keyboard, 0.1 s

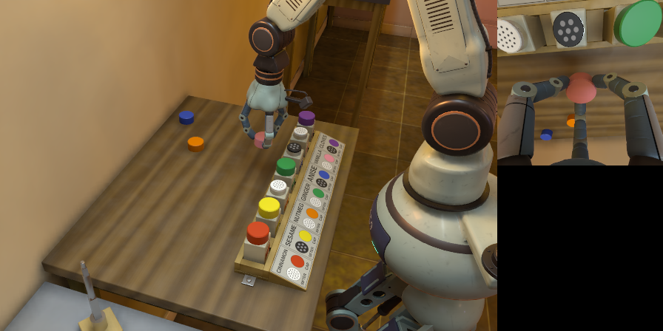R 58 614 905, -1 100 0, -79 -1 -61, 36, tips 0 -25 146, 23 13 146, -22 13 146. Base. Camera 1570, 2 61 79, 100 -4 0

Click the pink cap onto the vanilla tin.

> d19 r6 w11 q1 x15
